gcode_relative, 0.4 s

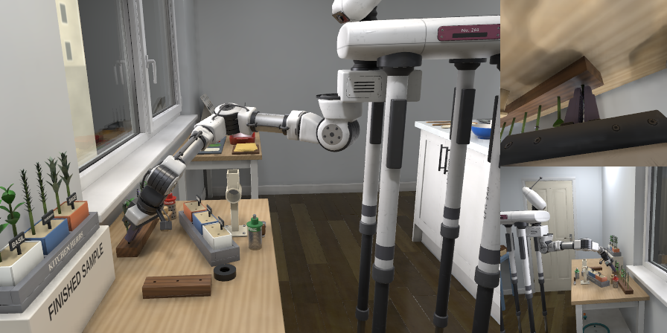R 832 186 55, 56 -15 -82, 27 96 1, 4. Base. Camera 320 1207 539, 15 -96 -25, -99 -15 -3

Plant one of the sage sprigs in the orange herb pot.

G91 G1 X-3.4 Y-1.8 Z35.6 A0.0 B0.0 C-1.5 S6.3
